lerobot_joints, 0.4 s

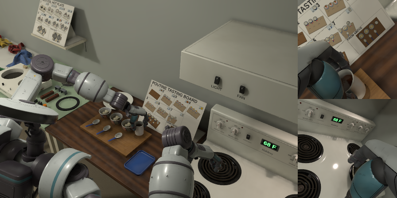R joints 109 122 -55 131 -100 92 -121, 342 -638 327, -1 0 -100, 63 -78 0, 119, tips 21 -14 152, 30 130 154, 6 130 155. L joints 139 13 -119 101 70 -44 72, 716 -174 106, 0 0 -100, -86 51 0, 48, tips 22 -22 153, 33 -90 155, 9 -91 155. Torso joints 452. Camera -456 -780 1248, 74 34 -58, 41 -91 -1
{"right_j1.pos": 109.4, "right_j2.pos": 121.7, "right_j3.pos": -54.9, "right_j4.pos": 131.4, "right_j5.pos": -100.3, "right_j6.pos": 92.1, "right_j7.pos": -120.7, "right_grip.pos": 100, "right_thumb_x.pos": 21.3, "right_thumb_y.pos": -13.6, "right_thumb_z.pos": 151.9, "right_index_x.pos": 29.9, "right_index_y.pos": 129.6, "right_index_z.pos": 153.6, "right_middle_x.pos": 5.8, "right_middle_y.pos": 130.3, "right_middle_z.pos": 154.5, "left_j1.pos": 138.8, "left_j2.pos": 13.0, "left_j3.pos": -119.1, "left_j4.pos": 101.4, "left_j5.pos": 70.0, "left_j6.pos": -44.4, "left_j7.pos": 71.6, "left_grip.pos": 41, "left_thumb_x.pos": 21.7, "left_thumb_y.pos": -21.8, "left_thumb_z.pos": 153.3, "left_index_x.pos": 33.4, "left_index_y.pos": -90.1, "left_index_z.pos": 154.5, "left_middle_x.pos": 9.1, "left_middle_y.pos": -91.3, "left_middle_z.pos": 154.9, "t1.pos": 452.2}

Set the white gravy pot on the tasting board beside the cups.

{"right_j1.pos": 109.4, "right_j2.pos": 121.6, "right_j3.pos": -54.8, "right_j4.pos": 131.4, "right_j5.pos": -100.3, "right_j6.pos": 92.2, "right_j7.pos": -120.7, "right_grip.pos": 100, "right_thumb_x.pos": 21.2, "right_thumb_y.pos": -13.5, "right_thumb_z.pos": 151.9, "right_index_x.pos": 30.0, "right_index_y.pos": 129.5, "right_index_z.pos": 153.6, "right_middle_x.pos": 5.7, "right_middle_y.pos": 130.2, "right_middle_z.pos": 154.5, "left_j1.pos": 138.5, "left_j2.pos": 13.1, "left_j3.pos": -118.9, "left_j4.pos": 101.4, "left_j5.pos": 69.9, "left_j6.pos": -44.5, "left_j7.pos": 71.5, "left_grip.pos": 28, "left_thumb_x.pos": 22.4, "left_thumb_y.pos": -36.0, "left_thumb_z.pos": 151.4, "left_index_x.pos": 32.5, "left_index_y.pos": -83.5, "left_index_z.pos": 153.4, "left_middle_x.pos": 9.1, "left_middle_y.pos": -83.3, "left_middle_z.pos": 152.9, "t1.pos": 451.8}
